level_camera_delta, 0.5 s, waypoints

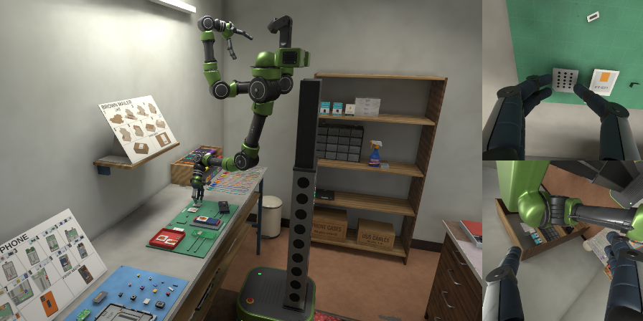R 4 -68 1811, 66 71 25, -62 70 -35, 126, tips 0 -75 146, 12 74 147, -12 74 147. L -245 793 1645, 0 100 1, -29 1 -96, 32, tips 0 26 145, 12 -24 147, -12 -24 147. Base. Camera 1694, 1 31 95, 100 -2 0

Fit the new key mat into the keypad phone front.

R500500500500500500500 L498517499500500501501t500500500i500500500m500500500 B500500500
